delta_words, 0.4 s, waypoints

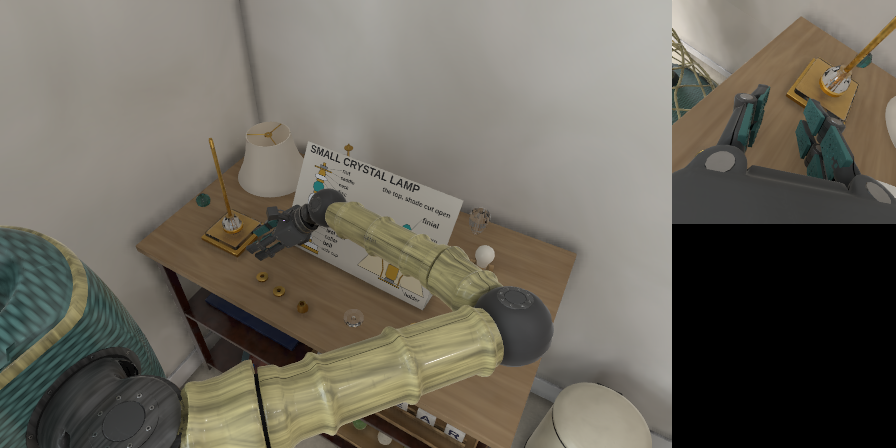R -209 861 794, -75 64 15, 19 -1 98, 46. Base. Camera 943, -2 71 70, 100 3 0

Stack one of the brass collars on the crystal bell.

R right 40 down 10 near 92 cw 2
